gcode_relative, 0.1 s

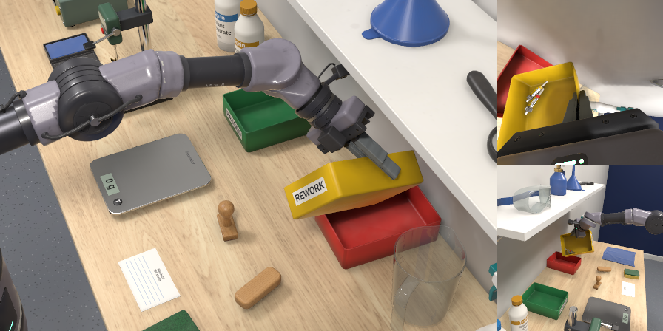R 703 449 224, 78 -3 -63, 62 -12 77, 3. Camera 866 -547 1231, -28 65 -71, 93 36 -3

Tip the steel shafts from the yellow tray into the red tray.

G91 G1 X2.4 Y4.4 Z3.8 A-3.3 B-3.5 C2.0 S0.0
